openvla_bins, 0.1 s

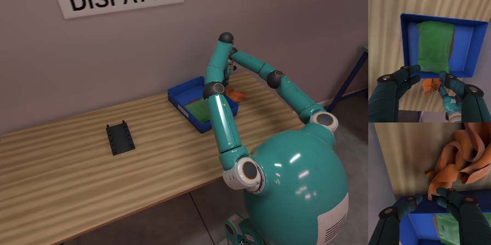R 233 -256 1480, -17 61 77, 43 75 -50, 27, tips 0 -22 146, 12 21 147, -12 22 147. L 176 -232 1216, -7 62 78, -56 -67 49, 36, tips 0 27 146, 12 -26 147, -12 -26 147. Base. Camera 977, 1 -69 -72

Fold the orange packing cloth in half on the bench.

128 129 129 128 128 128 54 128 128 128 128 128 128 128 128 128 128 128 128 128 128 128 73 128 128 128 128 128 128 128 128 128 128 128 128
